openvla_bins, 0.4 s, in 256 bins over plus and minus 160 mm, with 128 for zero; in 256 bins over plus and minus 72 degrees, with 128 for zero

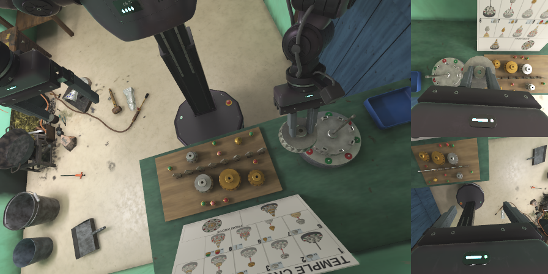R -290 -66 427, 19 31 93, -95 28 10, 110. L 228 -18 484, 25 73 64, -97 22 12, 29. Base. Camera 778, -19 -31 -93

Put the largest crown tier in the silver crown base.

128 128 128 128 128 128 255 196 94 109 127 127 125 0 128 128 128
